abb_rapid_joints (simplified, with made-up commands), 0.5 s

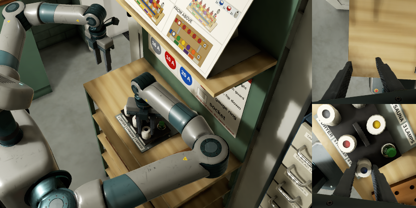R joints 96 20 -90 114 -84 89 -132, 493 -16 72, 0 0 -100, 73 -69 0, 36. L joints 97 62 -85 115 -83 98 -118, 528 355 116, 1 0 -100, 16 -99 0, 56. Torso joints 636. Base. Camera 54 -696 1202, 37 52 -77, 81 -59 -1
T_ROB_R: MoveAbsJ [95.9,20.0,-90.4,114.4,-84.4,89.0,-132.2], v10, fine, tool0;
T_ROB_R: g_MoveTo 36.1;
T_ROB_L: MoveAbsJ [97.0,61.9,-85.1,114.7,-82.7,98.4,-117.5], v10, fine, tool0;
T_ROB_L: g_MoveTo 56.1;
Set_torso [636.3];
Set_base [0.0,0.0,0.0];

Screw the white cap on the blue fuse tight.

T_ROB_R: MoveAbsJ [97.9,19.9,-92.9,114.2,-83.4,86.7,-71.7], v20, fine, tool0;
T_ROB_R: g_MoveTo 26.0;
T_ROB_L: MoveAbsJ [97.1,61.9,-85.1,114.6,-82.6,98.4,-117.6], v10, fine, tool0;
Set_torso [635.4];
